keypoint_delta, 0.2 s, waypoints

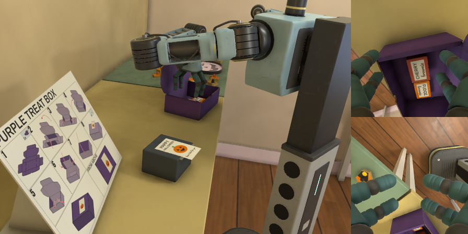R 396 383 1656, 0 100 0, 60 0 -80, 29, tips 19 -23 109, 19 23 109, -19 23 109, -19 -23 109. L 89 441 1289, 0 100 2, -79 -1 61, 82, tips 19 49 131, 19 -49 131, -19 -49 131, -19 49 131. Base. Camera 1406, 3 40 92, 100 -8 0

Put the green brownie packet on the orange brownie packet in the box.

R500500500503500496497500503t500500499i500500500m500500500r500500500 L464501419505501511493500484t500500500i500499500m500499500r500501500 B500500500
